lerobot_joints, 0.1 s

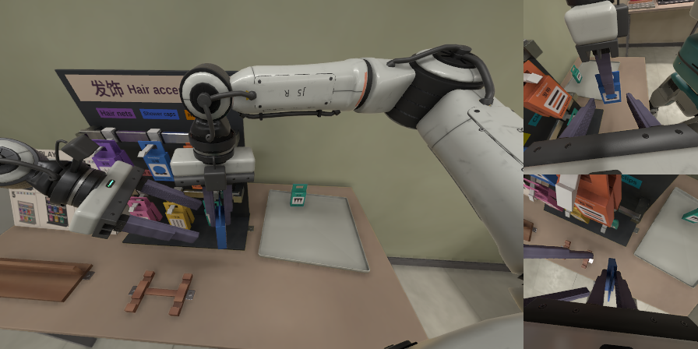R joints 110 20 -95 99 -71 84 -95, 412 -15 264, 1 8 -100, -11 -99 -8, 19. L joints 89 52 -85 108 -53 58 -50, 418 40 277, -9 -76 -64, -99 11 0, 74. Torso joints 357. Base. Head -18 38. Camera 152 -27 578, 75 -24 -62, -31 -95 0
{"right_j1.pos": 109.8, "right_j2.pos": 19.8, "right_j3.pos": -94.9, "right_j4.pos": 99.2, "right_j5.pos": -70.8, "right_j6.pos": 84.2, "right_j7.pos": -95.0, "right_grip.pos": 15, "left_j1.pos": 89.3, "left_j2.pos": 51.9, "left_j3.pos": -84.9, "left_j4.pos": 107.8, "left_j5.pos": -53.1, "left_j6.pos": 58.1, "left_j7.pos": -49.9, "left_grip.pos": 58, "t1.pos": 356.6, "forward.pos": 0.0, "left.pos": 0.0, "turn_left.pos": 0.0, "pan.pos": -18.0, "tilt.pos": 38.0}

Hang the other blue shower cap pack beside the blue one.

{"right_j1.pos": 109.9, "right_j2.pos": 19.8, "right_j3.pos": -94.9, "right_j4.pos": 99.2, "right_j5.pos": -70.8, "right_j6.pos": 84.2, "right_j7.pos": -95.0, "right_grip.pos": 11, "left_j1.pos": 88.1, "left_j2.pos": 49.8, "left_j3.pos": -86.1, "left_j4.pos": 108.3, "left_j5.pos": -55.3, "left_j6.pos": 55.3, "left_j7.pos": -48.7, "left_grip.pos": 58, "t1.pos": 356.6, "forward.pos": 0.0, "left.pos": 0.0, "turn_left.pos": 0.0, "pan.pos": -18.0, "tilt.pos": 38.0}
